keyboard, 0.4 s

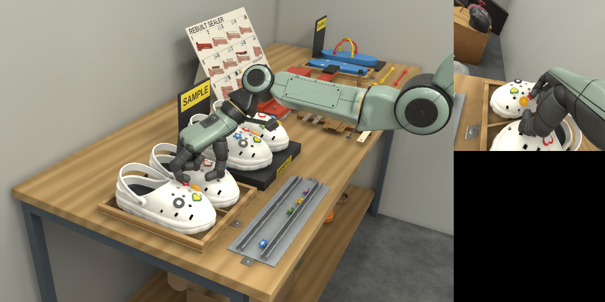R -57 578 932, -16 98 -7, -89 -17 -42, 20, tips 22 29 129, 23 84 131, 8 52 89, -14 49 80. Base. Camera 644, 1 47 88, 100 -2 0

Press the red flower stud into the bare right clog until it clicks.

> d3 f21 i1 l2
